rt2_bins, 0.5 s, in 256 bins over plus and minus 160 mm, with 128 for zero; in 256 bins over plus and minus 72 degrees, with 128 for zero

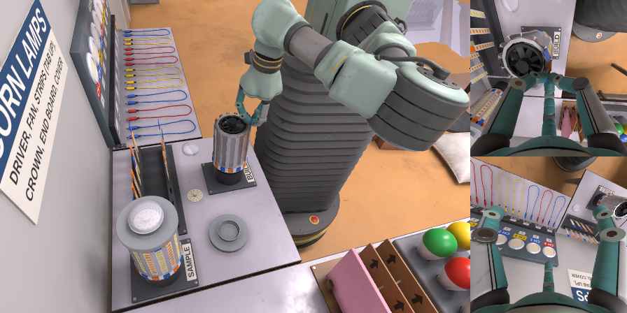R 522 -22 1239, 0 0 -100, 0 100 0, 142, tips 0 -82 147, 71 41 147, -71 41 147. L 330 307 1001, 7 -3 -100, -74 -67 -3, 0, tips 0 7 146, 7 -5 147, -7 -2 144. Base. Camera 450 822 1449, -11 -66 -75, -99 9 7

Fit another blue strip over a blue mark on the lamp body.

0 128 128 128 128 128 128 0 128 128 128 128 128 128 128 128 128 128 129 125 128 128 128 246 128 128 128 128 128 128 128 128 128 128 128 128
